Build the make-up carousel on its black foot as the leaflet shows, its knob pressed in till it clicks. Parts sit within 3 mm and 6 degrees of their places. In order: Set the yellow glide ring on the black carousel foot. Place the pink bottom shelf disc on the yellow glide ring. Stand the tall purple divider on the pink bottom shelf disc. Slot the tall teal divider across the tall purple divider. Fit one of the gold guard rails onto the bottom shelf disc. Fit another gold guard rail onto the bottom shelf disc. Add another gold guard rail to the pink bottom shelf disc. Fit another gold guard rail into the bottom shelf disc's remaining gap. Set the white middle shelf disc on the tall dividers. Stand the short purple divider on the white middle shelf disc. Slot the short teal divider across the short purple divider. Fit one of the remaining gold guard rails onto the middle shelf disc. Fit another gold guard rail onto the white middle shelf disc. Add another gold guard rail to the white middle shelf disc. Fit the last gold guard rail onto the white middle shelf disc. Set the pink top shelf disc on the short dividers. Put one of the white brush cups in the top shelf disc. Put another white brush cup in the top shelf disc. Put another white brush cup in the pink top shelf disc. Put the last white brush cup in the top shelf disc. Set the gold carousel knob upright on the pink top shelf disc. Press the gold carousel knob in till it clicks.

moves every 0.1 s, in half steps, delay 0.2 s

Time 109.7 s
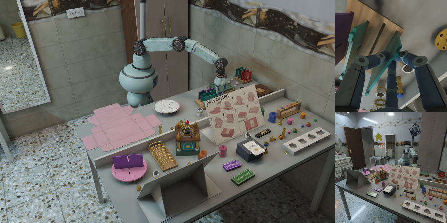C533 R591791736500600500539500408003t500489647i508506645m495505646e520705781

hold
R500476500
R500446500
R500418500
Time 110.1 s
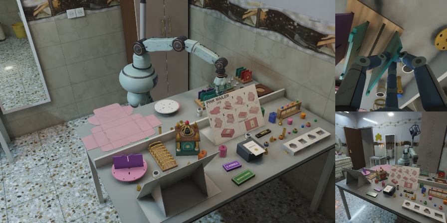C533 R591790736500600500539500408001t500491646i506506645m495506646e520705781

R498400499
R500384500500496500500
R499380502500494500500
R492382510502488501500
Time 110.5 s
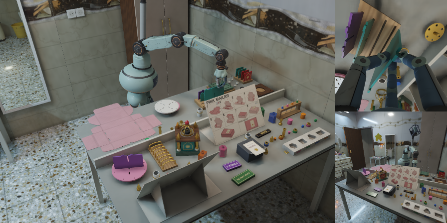C533 R591771735500600500540500408001t500491646i506506645m495506646e518698782

R485386523502478501500
R473422552500466500500
R464456581500454500500
R456478599499446502500
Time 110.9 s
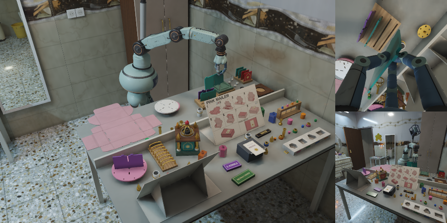C533 R589746739501600500551500414001t500491646i506506645m495506646e515688784

R456488608499440502500
R456494608502440501500
R454496607502442501500
R459494598502446501500
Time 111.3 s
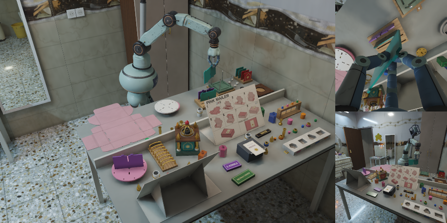C533 R579742761501600499582499443001t500491646i506506645m495506646e504663798

R465494588502452501500
R470496575501458503500
R474498563501464503500
R480498553500472500500
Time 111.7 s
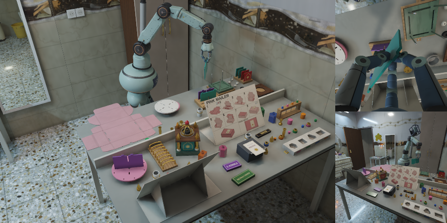C533 R570741782501600500598499479001t500491646i506506645m495506646e494651810

R484496541500478500500
R488498525502486501500
hold
hold
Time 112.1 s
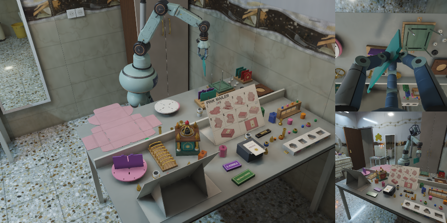C533 R565740793501600499600499500001t500491646i506506645m495506646e488646815

hold
hold
B499500500
B496499501
B492497503
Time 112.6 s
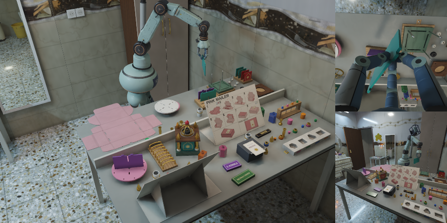C533 R565741793500600500600500500001t500491646i506506645m495506646e488646816

B486495505
B481494507
B476492509
B471491511
